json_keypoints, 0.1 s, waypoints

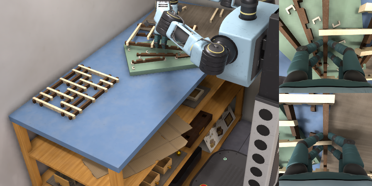R 608 -314 861, 4 7 -100, 35 -93 -5, 5, tips 19 -10 130, 19 11 131, -19 10 131, -19 -11 131. L 535 -104 865, 8 -1 -100, 33 -94 4, 5, tips 19 11 130, 19 -11 131, -19 -11 131, -19 11 131. Base. Camera -481 1376 1911, 50 -63 -60, -81 -59 -6
{"right": {"points": [603.8, -322.2, 980.3, 603.7, -301.8, 861.3, 612.6, -325.5, 860.0], "thumb": [18.5, -10.5, 130.2], "index": [18.6, 11.1, 130.9], "middle": [-18.6, 10.3, 130.6], "ring": [-18.6, -11.2, 130.7]}, "left": {"points": [524.6, -102.7, 984.4, 538.9, -115.9, 865.3, 530.5, -92.1, 864.3], "thumb": [18.6, 10.5, 130.0], "index": [18.6, -11.0, 131.1], "middle": [-18.6, -10.9, 131.0], "ring": [-18.6, 10.7, 130.9]}, "base": [0.0, 0.0, 0.000]}

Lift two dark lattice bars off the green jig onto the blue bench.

{"right": {"points": [599.9, -320.6, 989.5, 604.9, -304.2, 870.3, 612.0, -322.9, 869.7], "thumb": [18.5, 8.0, 120.6], "index": [18.6, -19.6, 112.0], "middle": [-18.6, -18.0, 113.3], "ring": [-18.6, 19.0, 112.8]}, "left": {"points": [523.6, -103.7, 991.6, 536.6, -114.4, 872.4, 530.0, -95.5, 871.6], "thumb": [18.6, -6.9, 121.0], "index": [18.6, 20.1, 111.7], "middle": [-18.6, 19.2, 111.6], "ring": [-18.6, -19.5, 112.4]}, "base": [0.0, 0.0, -0.001]}
